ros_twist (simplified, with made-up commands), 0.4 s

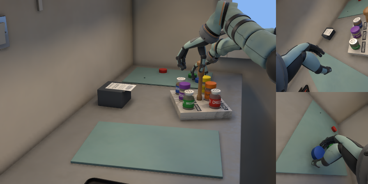R 614 -440 25, 0 0 -100, 92 -39 0, 53, tips 13 6 104, 20 72 105, 5 72 106. L 583 120 239, 1 0 -100, -97 26 -1, 47, tips 13 -10 104, 20 -69 105, 6 -69 106. Base. Camera 452 1140 530, 28 -90 -35, -96 -29 -1

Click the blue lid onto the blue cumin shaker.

right_twist: {linear: {x: 0.000, y: 0.000, z: 0.000}, angular: {x: 0.00, y: 0.00, z: 0.00}}
right_gripper: {position: 0.026}
right_thumb: {thumb_x: 0.000, thumb_y: 0.011, thumb_z: 0.000}
right_index: {index_x: -0.002, index_y: -0.004, index_z: -0.001}
right_middle: {middle_x: 0.000, middle_y: -0.005, middle_z: -0.003}
left_twist: {linear: {x: 0.000, y: 0.000, z: 0.000}, angular: {x: 0.00, y: 0.00, z: 0.00}}
left_gripper: {position: 0.047}
left_thumb: {thumb_x: 0.000, thumb_y: 0.000, thumb_z: 0.000}
left_index: {index_x: 0.000, index_y: 0.000, index_z: 0.000}
left_middle: {middle_x: 0.000, middle_y: 0.000, middle_z: 0.000}
cmd_vel: {linear: {x: 0.000, y: 0.000}, angular: {z: 0.000}}
